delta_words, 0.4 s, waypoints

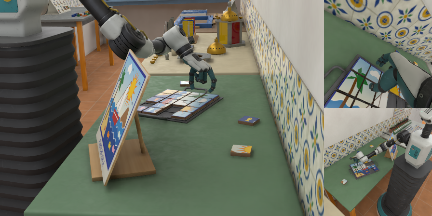R 137 477 1719, -1 100 0, 87 1 -49, 64, tips 15 7 124, 24 86 125, 6 87 126, -10 40 66, -21 39 59. Base. Camera 1341, -1 31 95, 100 4 0

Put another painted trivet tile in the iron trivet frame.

R right 85 near 62 cw 3 tipright 1 open 1t500500500i500500500r500500500l500500500 B500500500
